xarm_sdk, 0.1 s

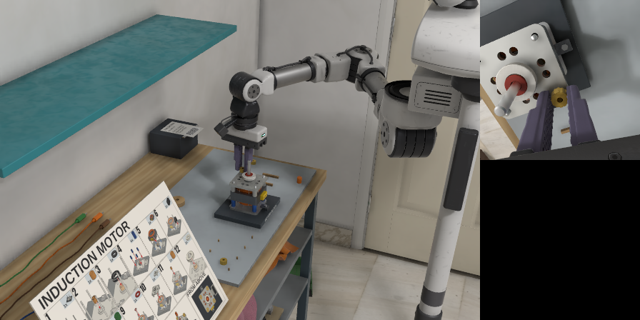R 649 -21 940, 0 0 -100, 99 -16 0, 16. Base. Camera 102 1380 1733, 33 -83 -46, -93 -38 2
arm.set_servo_cartesian([649.3, -20.6, 940.3, 179.8, -0.3, 80.8])
arm.set_gripper_position(122)
base.move(0.0, 0.0, 0.0)

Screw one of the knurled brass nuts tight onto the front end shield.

arm.set_servo_cartesian([649.2, -20.6, 938.3, 180.0, -0.4, 50.2])
arm.set_gripper_position(63)
base.move(-0.1, 0.1, 0.0)
